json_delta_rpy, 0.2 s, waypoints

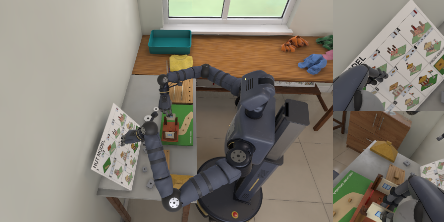R 495 -76 140, -21 1 -98, -22 97 5, 0, tips 15 39 125, 24 54 125, 6 54 125, -10 43 56, -22 42 51. L 574 242 243, 0 0 -100, -100 0 0, 96, tips 15 12 123, 21 -106 124, 4 -106 125, -13 -107 122, -28 -104 102. Base. Camera 201 717 1187, 24 -59 -77, -94 -33 -4

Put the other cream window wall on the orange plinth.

{"right": {"position": {"x": 0.3, "y": -0.7, "z": -33.5}, "rotation": {"roll": 0.0, "pitch": -0.1, "yaw": 0.5}, "thumb": {"thumb_x": 0.9, "thumb_y": 9.5, "thumb_z": -2.9}, "index": {"index_x": -0.8, "index_y": -3.6, "index_z": -1.3}, "middle": {"middle_x": 0.0, "middle_y": -4.8, "middle_z": -2.1}, "ring": {"ring_x": 0.6, "ring_y": -1.1, "ring_z": 0.4}, "little": {"little_x": 0.7, "little_y": -1.0, "little_z": 0.6}}, "left": {"position": {"x": -0.1, "y": 0.1, "z": 0.0}}, "base": {"forward": 0.2, "left": 0.0, "turn_left": 0.0}}
